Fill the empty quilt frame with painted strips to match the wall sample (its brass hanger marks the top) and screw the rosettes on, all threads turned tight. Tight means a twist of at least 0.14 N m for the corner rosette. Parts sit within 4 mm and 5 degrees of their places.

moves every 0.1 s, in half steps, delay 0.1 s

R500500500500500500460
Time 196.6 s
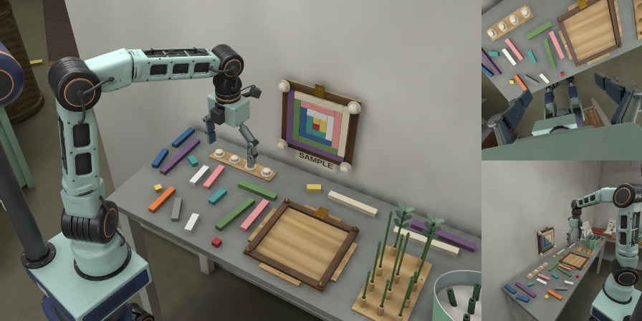C540 R489720514500600500574500432138e412637472

R495506510500500500460
R485516525500500500460
R471532549500498500460
R457548572500496500460
R449558585500496500460
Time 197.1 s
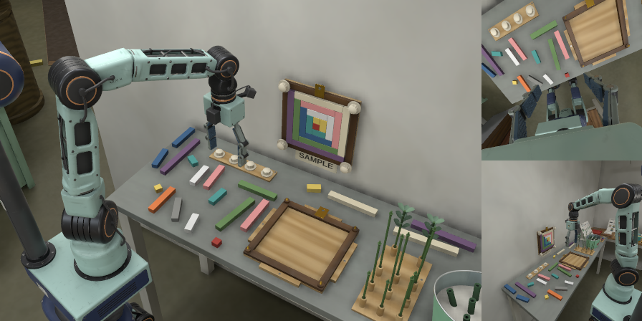C540 R483726524500600500575500433088e412637475

R445562589500496500460
R445560589500494500462
R445558589502494500500
R447560591502494500500
R447560591502494500500
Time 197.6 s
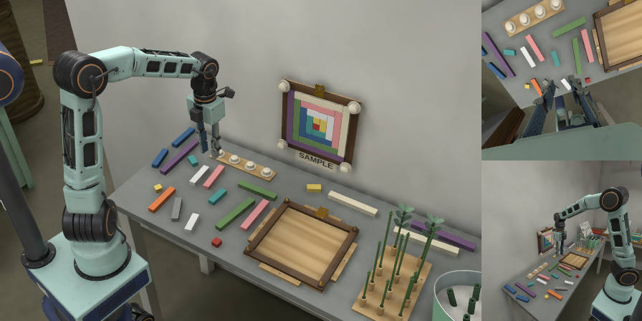C540 R468743549500600499578500437035e410641491

R447558591502494500500e483528567
R445558591502494500500e481532568
R445560591502494498500e483536569
R447560589502494500500
R447560591502494500500
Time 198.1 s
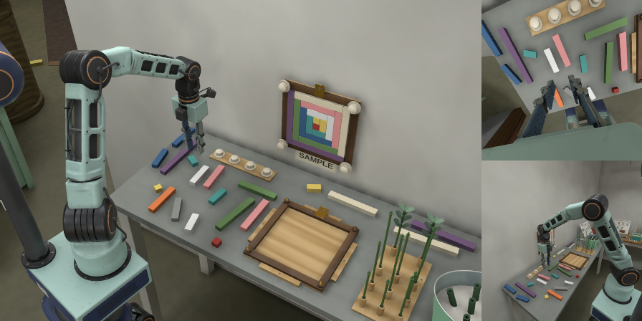C540 R453760574500600499581500442035e406651510

R447560591502494500500
R447560591
R447560591502496500500
R451562584502496500500
R459566572504496500500
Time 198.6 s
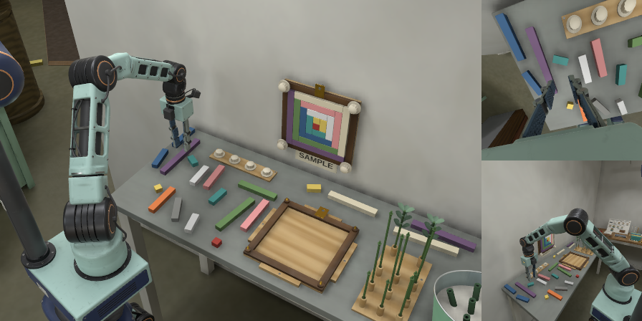C540 R438777598500600498584500445035e403667528

R471558551
R487542525
R499522508e493514511
R502508502e494506503
Re498500500
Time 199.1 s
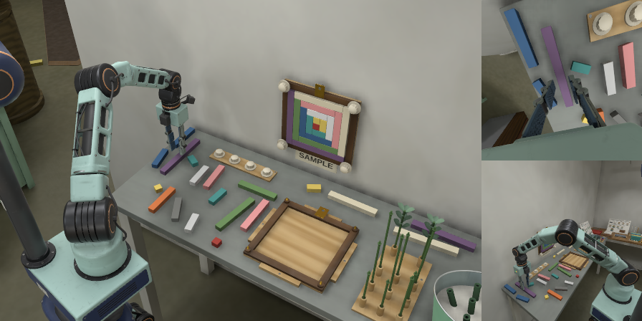C540 R434787605499600500584501446035e402675534

R500500500
hold
R500500500
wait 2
R500514498500498498500
R498526498
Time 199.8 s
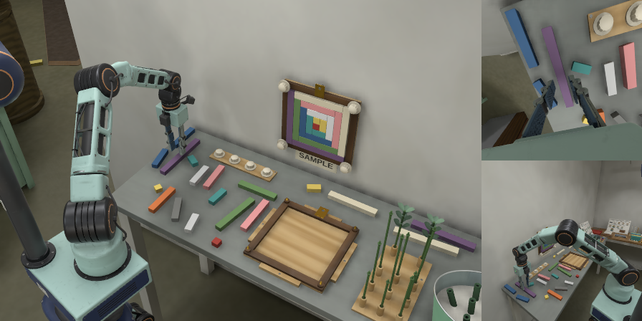C540 R434787605500600501584501446035e402675534

R496532498498498498500
R498528498
R500520500
R500512500500500500479
R500506500
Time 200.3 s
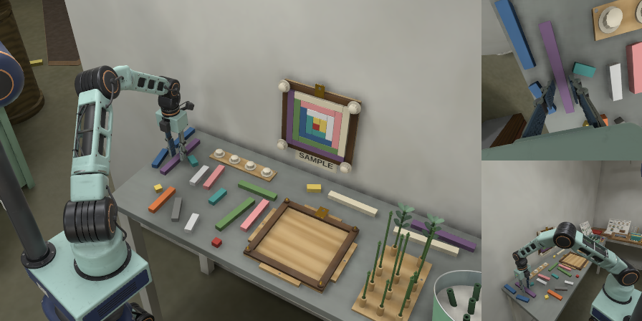C540 R434794604501600500585499447035e401678536

hold
hold
hold
hold
R500496500
